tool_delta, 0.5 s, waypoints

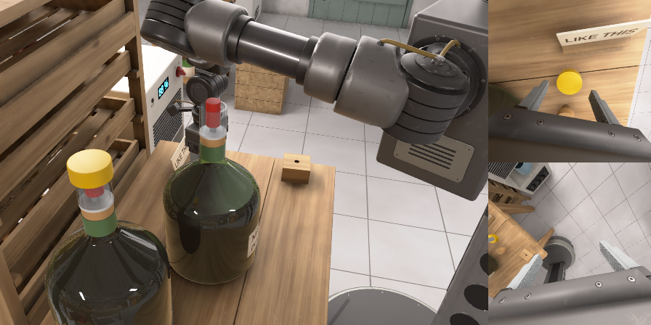R 264 331 1293, 0 100 0, 62 0 79, 110. L -57 654 905, 0 100 -1, 52 0 85, 78. Base. Camera 715, 3 58 81, 100 -5 0

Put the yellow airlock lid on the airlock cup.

R500500500 L500499535499500501500 B500500500
